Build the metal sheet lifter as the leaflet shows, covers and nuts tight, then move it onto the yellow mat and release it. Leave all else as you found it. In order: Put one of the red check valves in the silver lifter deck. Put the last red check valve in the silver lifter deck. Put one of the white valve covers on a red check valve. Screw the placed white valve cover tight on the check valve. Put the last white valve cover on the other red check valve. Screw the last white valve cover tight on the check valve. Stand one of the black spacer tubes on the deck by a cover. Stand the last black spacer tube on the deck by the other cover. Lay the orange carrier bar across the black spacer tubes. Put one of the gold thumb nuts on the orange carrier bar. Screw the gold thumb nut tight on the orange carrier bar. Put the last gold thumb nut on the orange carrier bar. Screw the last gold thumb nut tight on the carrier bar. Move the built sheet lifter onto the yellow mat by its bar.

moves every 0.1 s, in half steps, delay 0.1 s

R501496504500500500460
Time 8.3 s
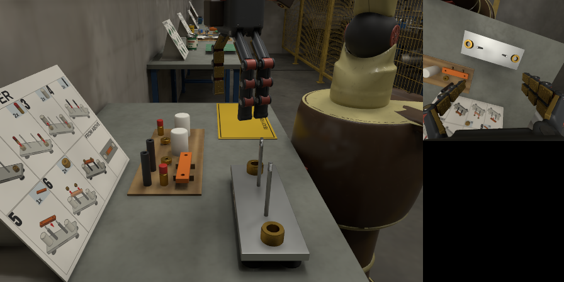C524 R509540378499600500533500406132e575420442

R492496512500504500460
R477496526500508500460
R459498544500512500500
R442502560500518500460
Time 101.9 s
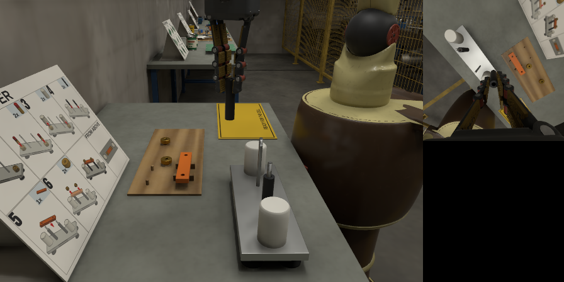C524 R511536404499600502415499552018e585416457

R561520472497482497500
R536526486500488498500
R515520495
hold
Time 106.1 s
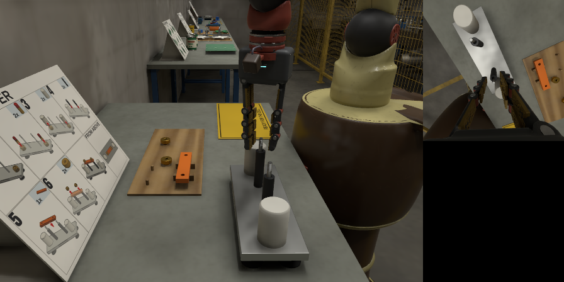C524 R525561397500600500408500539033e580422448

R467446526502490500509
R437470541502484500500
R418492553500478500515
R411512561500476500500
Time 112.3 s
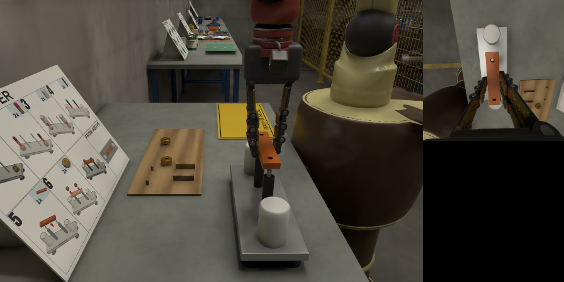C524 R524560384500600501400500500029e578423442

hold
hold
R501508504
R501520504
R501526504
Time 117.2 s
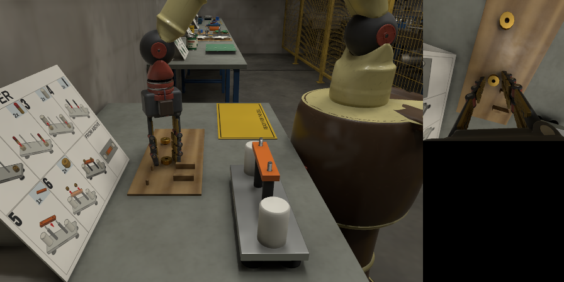C524 R469594438500600499592500538040e536446455

hold
hold
hold
hold
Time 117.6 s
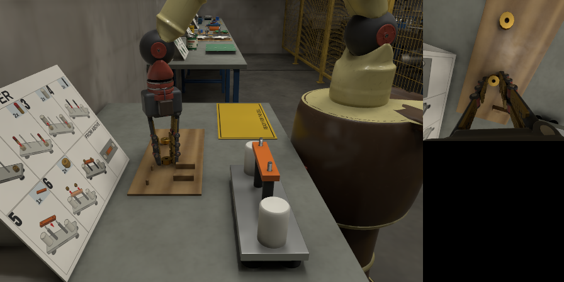C524 R469594438501600499592500538028e535446455

hold
R500498502500500500490
hold
hold
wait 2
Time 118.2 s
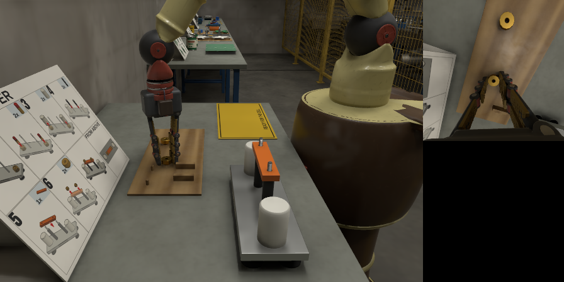C524 R469594438501600499592500538028e535446455

hold
hold
R502478502
R504454499500498500500
R512426489500490500500
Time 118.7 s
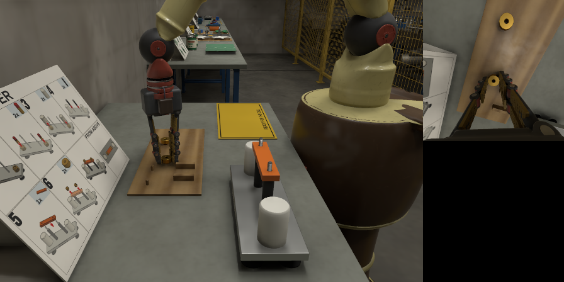C524 R469592438501600499592500538028e536445455

R522412477500480500500
R535410462500470500500
R542416450500460498500
R550426440500452498500
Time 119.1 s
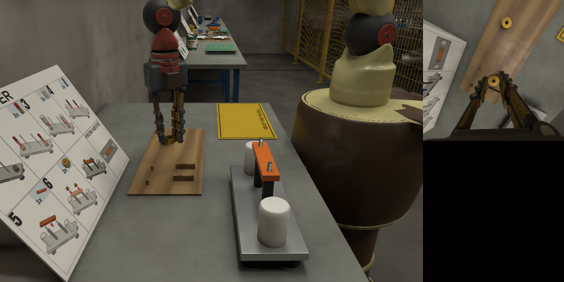C524 R474575432500600500585500553028e546435455

R553436435500448498500
R559444432498446498500
R560448429498442498500
R562454427498440498500
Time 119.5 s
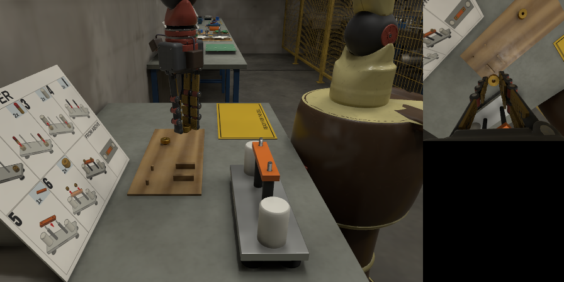C524 R486562418500600500559500581028e559428452

R564460427500440498500
R565466424500438498500
R565470422498436498500
R567474422497436497500
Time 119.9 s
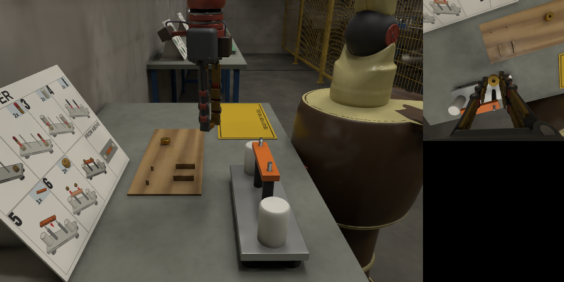C524 R499555402500600501518499598028e568424448

R567478422497436497500
R567484422498436498500
R569488421498436498500
R567498424498438498500
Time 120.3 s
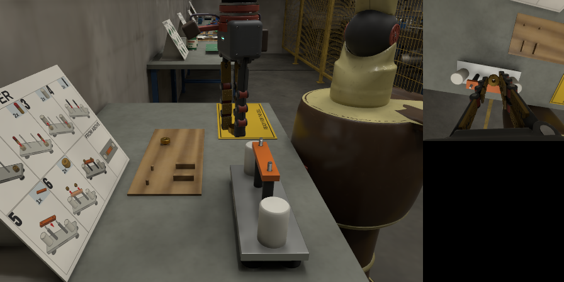C524 R513551385500600501471499596028e575422444

R560510429498442498500
R544522449498458498500
R528526469500474498500
R514516489498488498500
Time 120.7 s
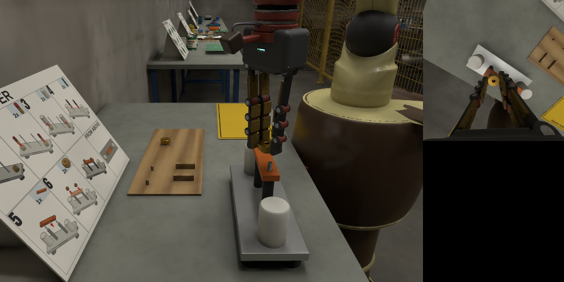C524 R524554372500600501439499580028e578424438

R504504499
hold
hold
R502500502
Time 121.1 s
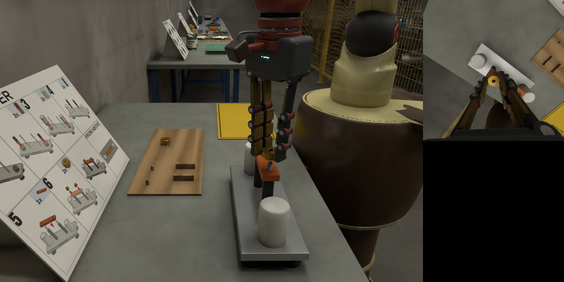C524 R524556371501600500437500578028e577424436

R503504503
R503506503
R503506503
R501508504
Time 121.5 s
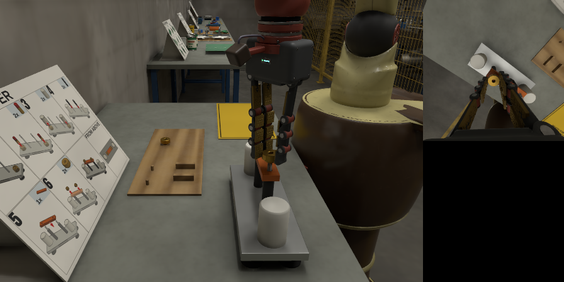C524 R525557371501600501437500578028e577425436

R501510504
hold
hold
hold
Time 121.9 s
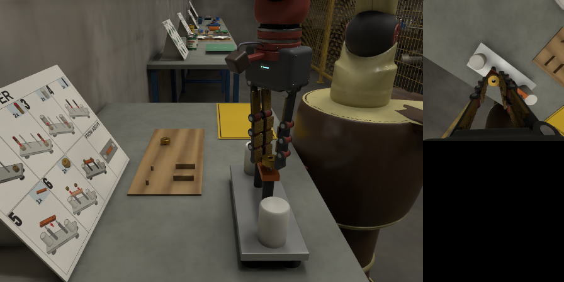C524 R525559371501600501437500578028e576426435

hold
R502504502
R502510502500508500500
R500508502500546500500
R502502502500588500500
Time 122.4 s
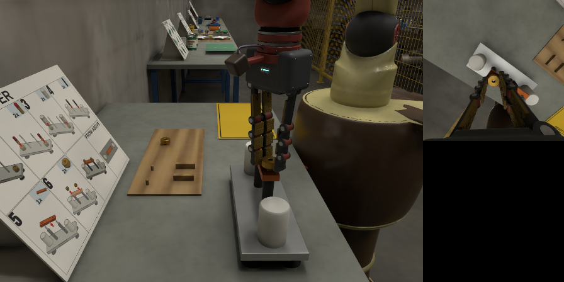C524 R525560371501600501441500581028e576426434

R502502502500610500500
R502502502502616500500
R502502502502616500500
R502502502502616502500
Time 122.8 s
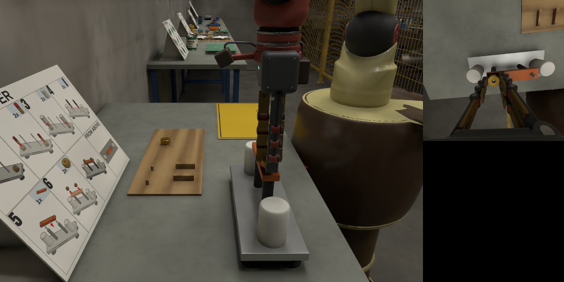C524 R525560371501600500516500599028e576426434

R502502502500616502500
R502502502500616500500
R500502500500616500500
R500502500500616500500
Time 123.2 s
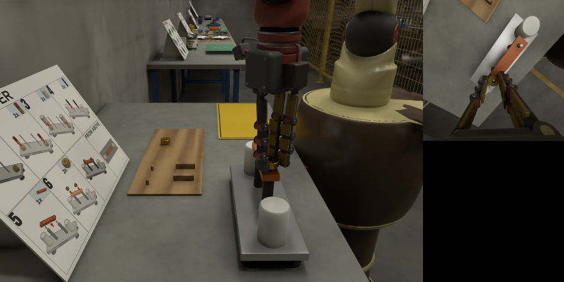C524 R525560371501600499584500554028e576426434

R500502500500616500500
R500502500500616500500
R500502500500616502500
R500502500500616502500
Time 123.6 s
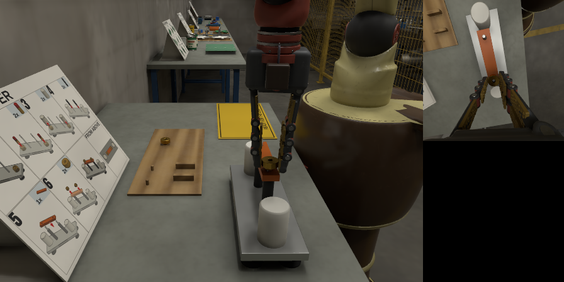C524 R524560371500600500597500474028e576426434

R500502500500616502500
R500502500498616502500
R498502500498616502500
R498502502500616502500
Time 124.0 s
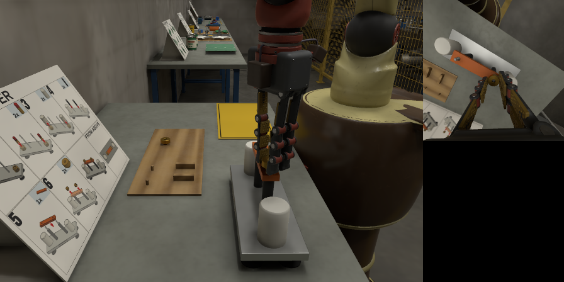C524 R524560371499600500545500411028e576426434

R498502502500616502500
R498502502500616502500
R498502502500616502500
R498502502500616502500
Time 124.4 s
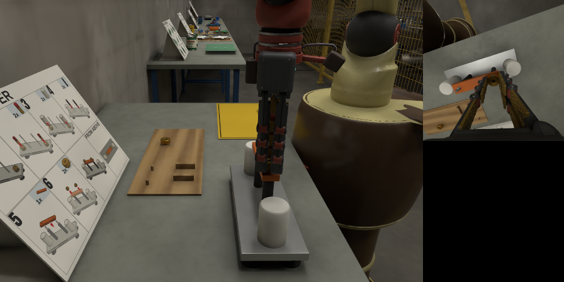C524 R525561371500600500464500407028e576426434

R500502502500616502500
R500502502500616502500
R500502502502616502500
R500502502502616502500
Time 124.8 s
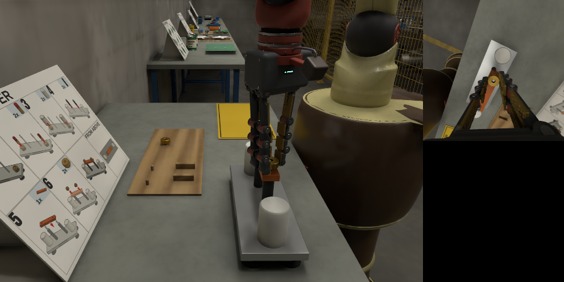C524 R525561371500600501407500464028e576426434

R501502504500616502500
R501502504500608502514
R501502504500570502509
R501502504500528500500
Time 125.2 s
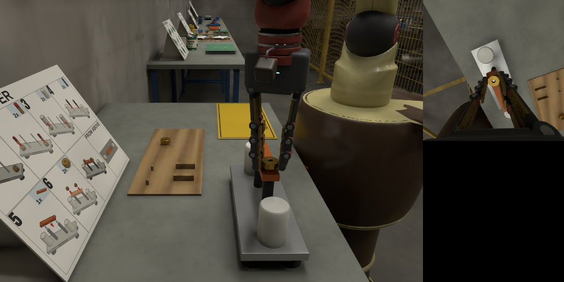C524 R525561371501600501408500540028e576426434

hold
hold
hold
R503494503500492502500
